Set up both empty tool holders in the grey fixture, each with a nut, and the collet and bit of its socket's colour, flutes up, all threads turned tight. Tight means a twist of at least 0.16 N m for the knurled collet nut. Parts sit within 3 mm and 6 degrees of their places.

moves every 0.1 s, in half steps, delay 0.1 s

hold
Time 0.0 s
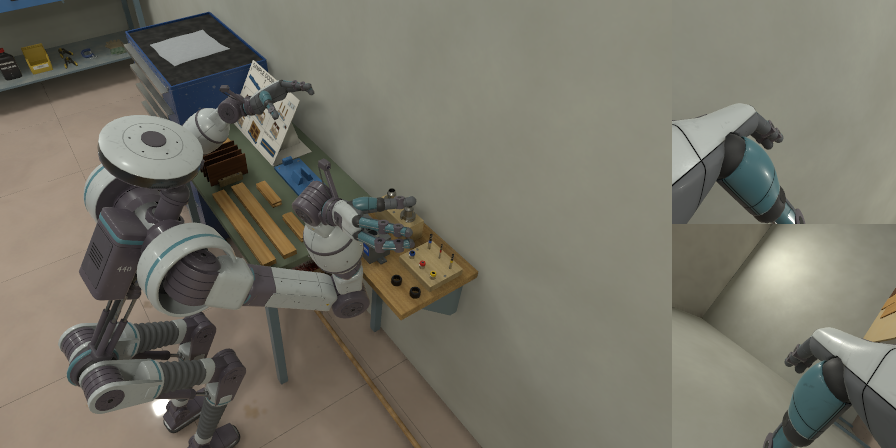C544 R532680439598484485482478404119t521486652i530630654m506630655e504808492 L461711610562487422428532438119t521513652i530370654m506370654e324805643

hold
Li501500500m501500500
Li503500500m502500500
Lm503500500
Li503499500
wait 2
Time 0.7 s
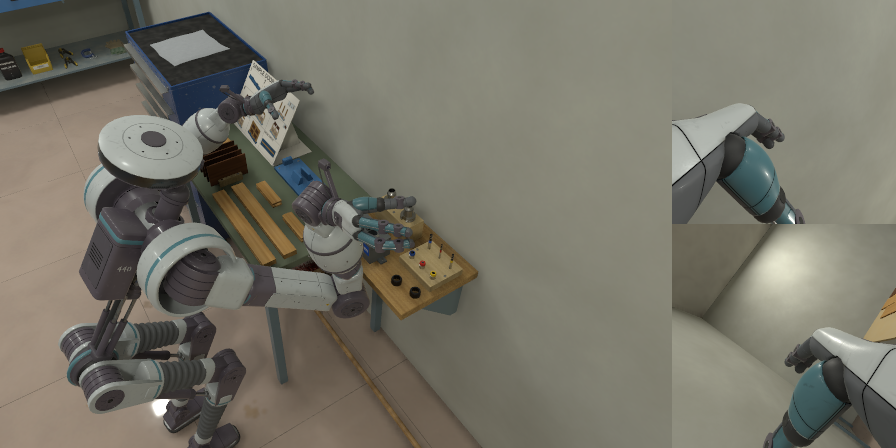C544 R532680439598484485482478404119t521486652i530630654m506630655e504807492 L461711610562487422428532438119t521514652i533370654m509370654e324805643

hold
R500500498 L504500496502500500500i500501500
R500502486500504500500 L528500483514504504500t500497501i500504501m500504500
R499504472500506500500 L556502468525508507500t500493501i500507501m500507500
R501508458500508500500 L571504460531510510500t500490501i500509501m500510500
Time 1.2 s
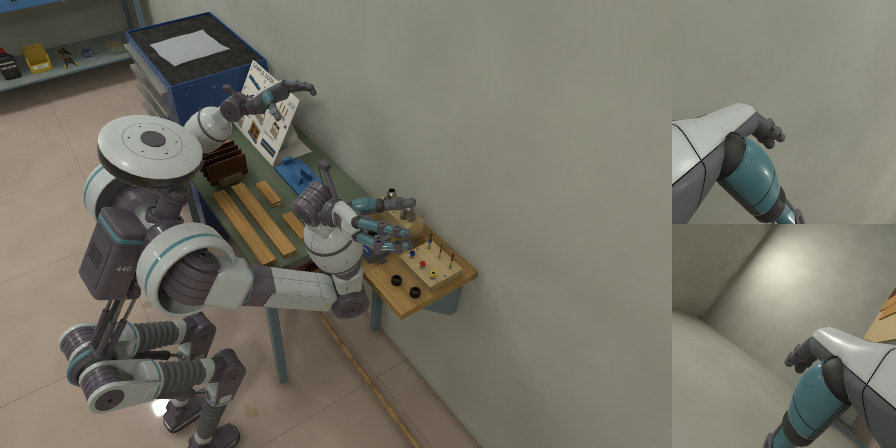C544 R532679438597484484481478404119t521486652i530630654m506630655e504808492 L463712609561491421427534440119t521513652i534372654m509371654e327804644

R500508450500512500500 L575510456533512512500t500489500i500510500m500511500
R496508445500514500500 L573514456535512512500t500490500i500510500m500511500
R495508441500514500500e505510458 L571516458535510510500t500490500i500510500m500511500
R491508435500514500500e505512454 L571520456535510510500t500489500i500510500m500511500
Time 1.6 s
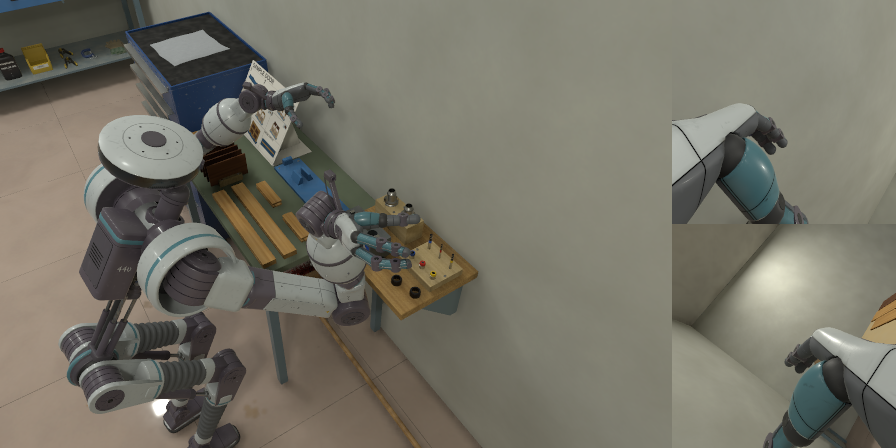C544 R531681426596484475472478407119t521486652i530630654m506630655e505809486 L480715598552519417419541458093t522499653i534386655m509386654e346797649

R488510430500516500500e503510456 L572522454535510510500t500489500i500511500m500511500
R502498514500498500500e499500508 L500504500500500500500t500489500i500511500m500511500
Lt500489500i500511500m500511500
Lt500498500i500501500m500501500
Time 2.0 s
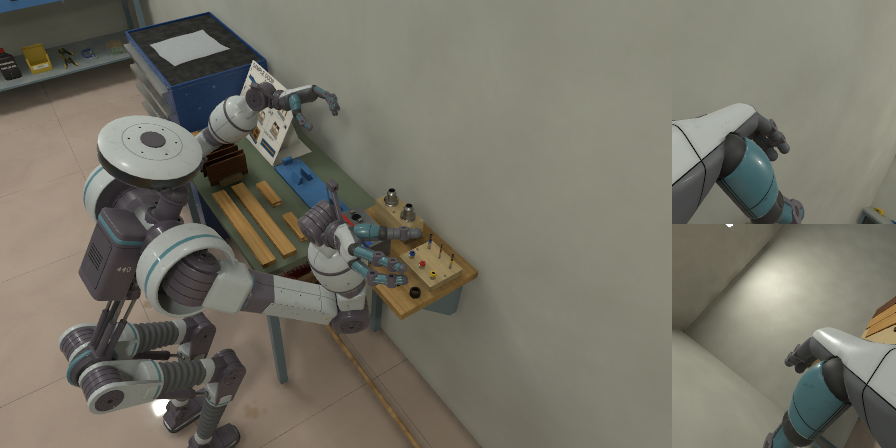C544 R531682421595484472469478407119t521486652i530630654m506630654e505811480 L484716596550525417417542463066t522486653i534399655m509399655e353794649

Lt500498500i500501500m500501500
Lt500498500i500501500m500501500
hold
Lt500497500m500503500e489486507
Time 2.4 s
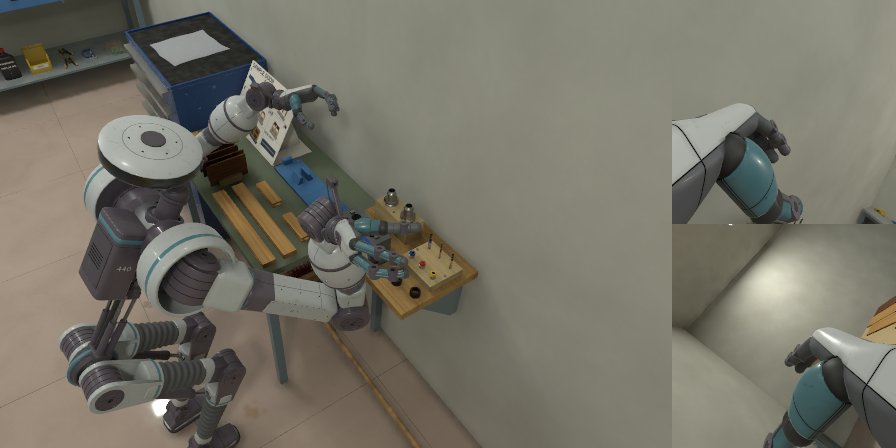C544 R531682422595484472469478408119t521486652i530630654m506630654e505810482 L484717596550525417417542463059t522482653i534402655m509402655e353794649

Lt500497500i500502500m500503500e483476512
L500498502t500497500i500502500e481474512
R498500500 Li500503500
Lt500497500m500501500
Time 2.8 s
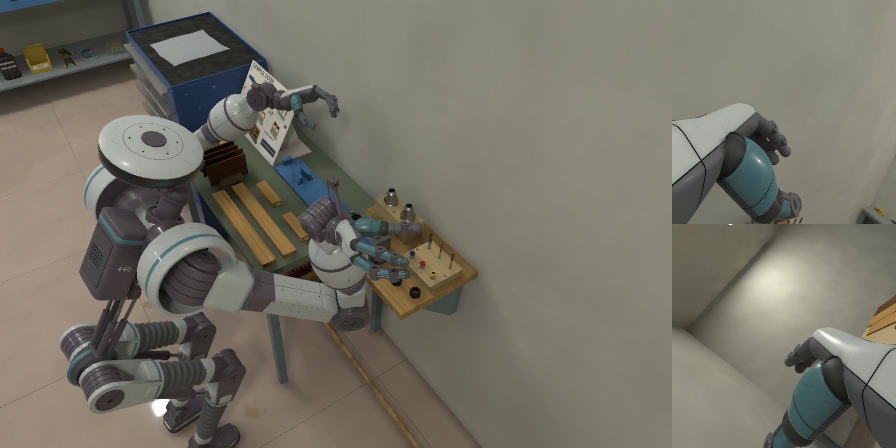C544 R531682421595484472469478408119t521486652i530630654m506630654e505810482 L485717596550525417417542463054t522479653i534404655m509406654e351791651

hold
hold
Lt500503500i500499500m500498500
hold
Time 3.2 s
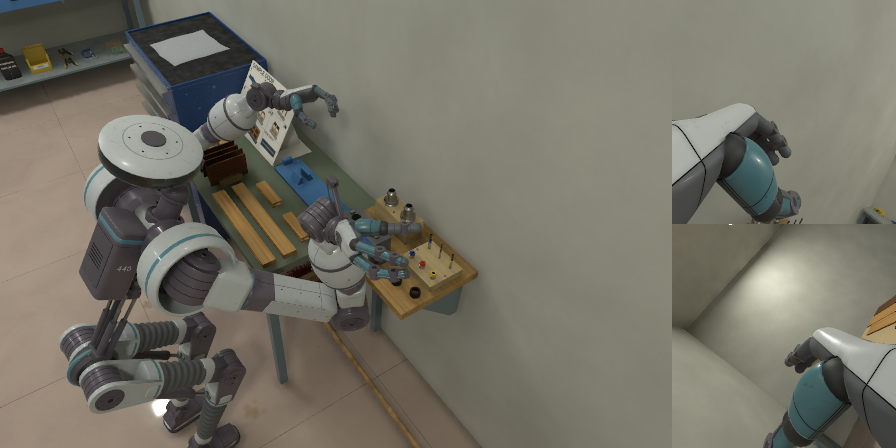C544 R531682422595484472469478407119t521486652i530630654m506630654e505810482 L485717596550525417417542463050t522476653i534406655m509406654e350790651

Le483472512
Le465446522
Le459436524
Le461436522
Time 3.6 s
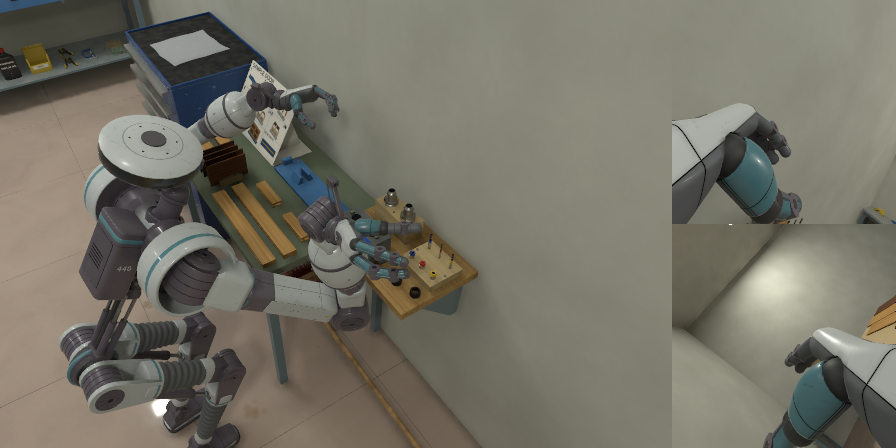C544 R531682422595484472469478407119t521486652i530630654m506630654e505810482 L485717596550525417417542463054t522479653i534405655m509404655e347784654

Le466438518
Le470440515
Le470440513
Le477444509
